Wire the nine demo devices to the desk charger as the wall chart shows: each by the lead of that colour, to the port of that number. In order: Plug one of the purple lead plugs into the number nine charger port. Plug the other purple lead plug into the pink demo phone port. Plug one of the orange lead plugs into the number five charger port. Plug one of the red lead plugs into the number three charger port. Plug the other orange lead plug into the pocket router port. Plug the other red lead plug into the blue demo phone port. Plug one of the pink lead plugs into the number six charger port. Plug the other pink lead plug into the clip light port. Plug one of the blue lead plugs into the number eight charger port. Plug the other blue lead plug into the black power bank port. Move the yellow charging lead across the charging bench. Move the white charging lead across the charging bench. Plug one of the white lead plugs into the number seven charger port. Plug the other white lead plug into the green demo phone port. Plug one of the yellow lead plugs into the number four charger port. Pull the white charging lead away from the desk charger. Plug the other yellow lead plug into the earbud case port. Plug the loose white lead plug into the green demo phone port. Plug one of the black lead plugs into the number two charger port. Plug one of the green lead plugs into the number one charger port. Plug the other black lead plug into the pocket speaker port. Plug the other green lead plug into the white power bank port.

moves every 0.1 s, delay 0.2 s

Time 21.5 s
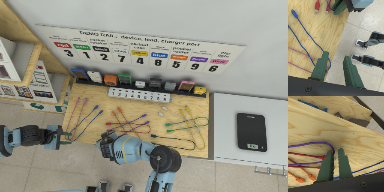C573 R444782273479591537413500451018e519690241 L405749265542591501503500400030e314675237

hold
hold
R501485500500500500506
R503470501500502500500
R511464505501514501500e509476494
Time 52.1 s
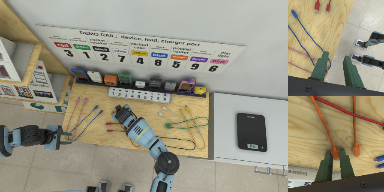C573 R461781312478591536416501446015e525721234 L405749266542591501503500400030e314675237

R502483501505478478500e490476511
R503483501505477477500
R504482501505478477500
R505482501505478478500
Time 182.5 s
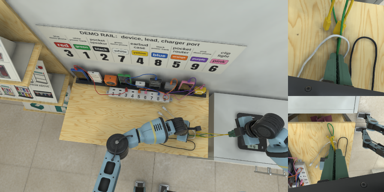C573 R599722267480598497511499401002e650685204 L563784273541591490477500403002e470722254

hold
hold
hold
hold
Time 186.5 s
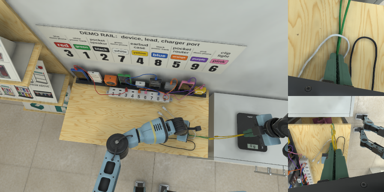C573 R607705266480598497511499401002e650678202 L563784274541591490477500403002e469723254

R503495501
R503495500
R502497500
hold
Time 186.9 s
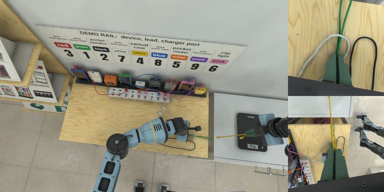C573 R608703266480598497511499401002e650678202 L563784274541591490477500403002e469723254

hold
hold
hold
hold
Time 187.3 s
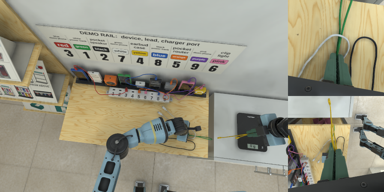C573 R609702265480598497511499401002e650677202 L563784274541591490477500403002e469723254

hold
hold
hold
hold
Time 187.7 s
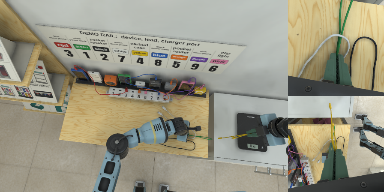C573 R609702265480598497511499401002e650677202 L563784274541591490477500403002e469723254

hold
hold
hold
hold
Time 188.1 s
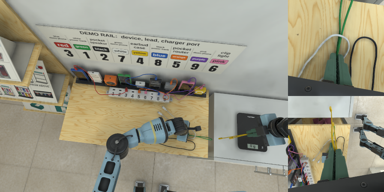C573 R609702266480598497511499401002e650677202 L563784274541591490477500403002e469723254

hold
hold
hold
hold
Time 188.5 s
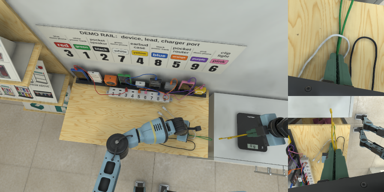C573 R609702265480598497511499401002e650677202 L563784274541591490477500403002e469723254

hold
hold
hold
hold
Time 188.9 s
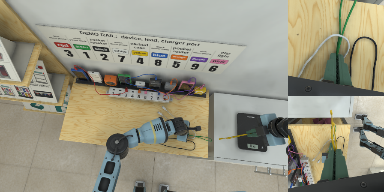C573 R609702265480598497511499401002e650677202 L563784274541591490477500403002e469723254

hold
hold
hold
hold
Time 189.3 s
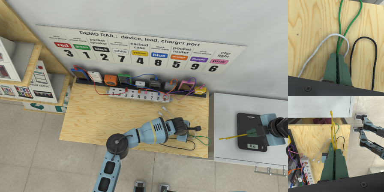C573 R609702265480598497511499401002e650677202 L563784274541591490477500403002e469723254

hold
hold
hold
hold
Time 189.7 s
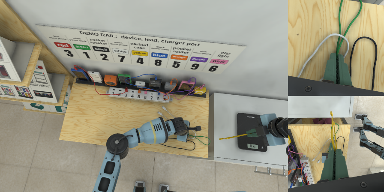C573 R609702265480598497511499401002e650677202 L563784274541591490477500403002e469723254

hold
hold
L498496503
L495487504
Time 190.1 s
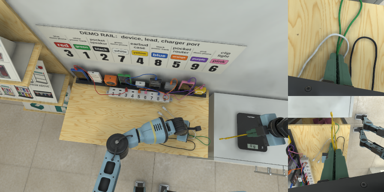C573 R609702265480598497511499401002e650677202 L563784274541591490477500403002e469723254

L491477504
L486471504
L482470505
L480472506
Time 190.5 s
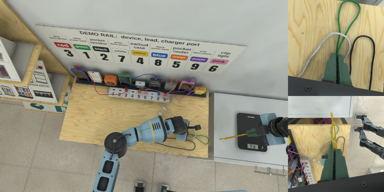C573 R609702266480598497511499401002e650677202 L560777275541591491477501403002e465718256

L479474506e478484505
L478475505e477484504
L476476504e476487502
L474478504e476489501
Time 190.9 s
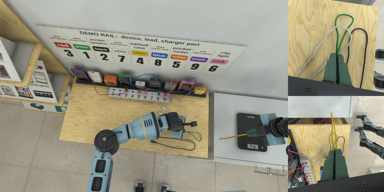C573 R609702266480598497511499401002e650678202 L553766277541591491477501403002e458714258

L473480504
L472482503
L470485504
L468488503
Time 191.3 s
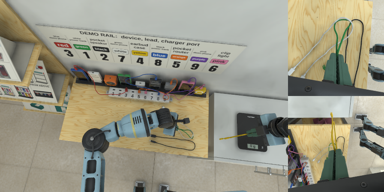C573 R609702266480598497511499401002e650678202 L541756279541591491477501403002e447708259

L466493502
L466495502
L466496502e471496491
L465497502e471495490
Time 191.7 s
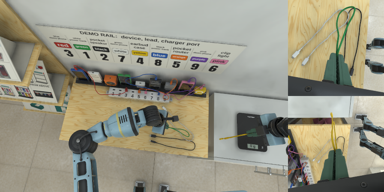C573 R609702266480598497511499401002e650678202 L525750281541591491477501403002e431707256

R500500500 L465497502e472497489
L467497501499500500500e474499488
L470497502e478498489
L475498502
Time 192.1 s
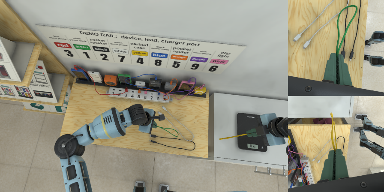C573 R609702266480598497511499401002e650677202 L510749282541591491477501403002e418705251

L481499501
L487498501
L493499500
hold
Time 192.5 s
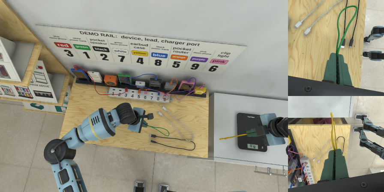C573 R609702266480598497511499401002e650677202 L500748282541591491477501403002e412705248

hold
hold
hold
hold
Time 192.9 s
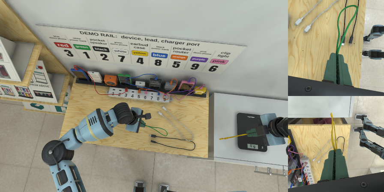C573 R609702266480598497511499401002e650677202 L499747282541591491477500403002e411705248

hold
hold
L489502501
L477503501
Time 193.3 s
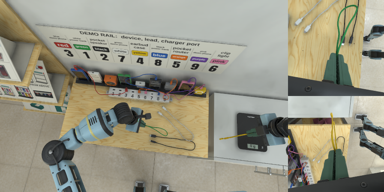C573 R609702266480598497511499401002e650677202 L499747282541591491477500403002e411705248

L466504502
L459505503
L456506503e474498479
L456506502e476497479
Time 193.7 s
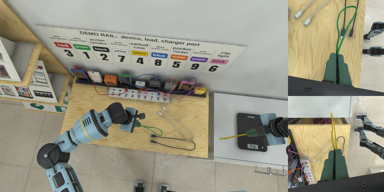C573 R609702266480598497511499401002e650677202 L490748283541591491477501403002e405705243

L456506502e479498480
L457506502e481498480
L457506502
L457506503499500500500
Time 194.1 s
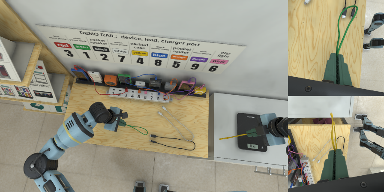C573 R609702266480598497511499401002e650677202 L468751284541591491477501403002e392704232

L459512502
L465519501
L480529499
L498537497
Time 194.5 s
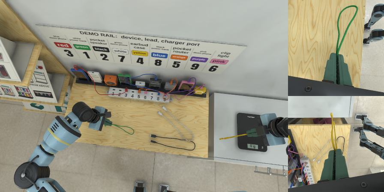C573 R609702266480598497511499401002e650677202 L452755285541591490477500403002e388705226

L510541496
L514540497e506511506
L514533497
L512525498
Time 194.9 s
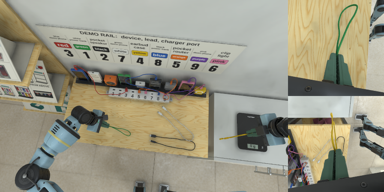C573 R609702266480598497511499401002e650677202 L449772284541591490477500403002e388710225

L510518498
L507513499501500500520
L503507500
hold
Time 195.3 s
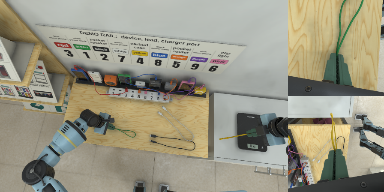C573 R609702266480598497511499401002e650678202 L454782284541591490477500403002e390713227

L500500500
hold
hold
L499488500
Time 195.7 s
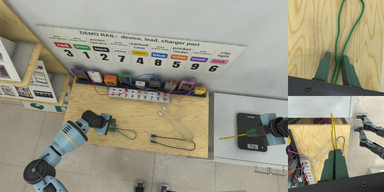C573 R609702266480598497511499401002e650678202 L454784283541591491477501403022e390714227

L497475500
L491463501
L485458500499500500500
L474461499
